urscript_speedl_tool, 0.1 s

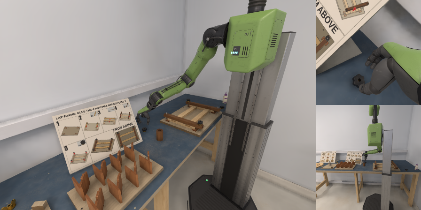R -116 494 898, 0 100 0, -90 0 44, 49, tips 15 15 124, 23 79 125, 6 79 125, -10 41 65. Base. Camera 567, -1 37 93, 100 3 0

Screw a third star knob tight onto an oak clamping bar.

speedl(in_tool([0.001, 0.003, 0.119, 0.00, 0.00, 0.00]), a=5)
rq_move(125)
set_thumb([0.000, 0.000, 0.000])
set_index([0.000, 0.000, 0.000])
set_middle([0.000, 0.000, 0.000])
set_ring([0.000, 0.000, 0.000])
set_base([0.000, 0.000, 0.00])
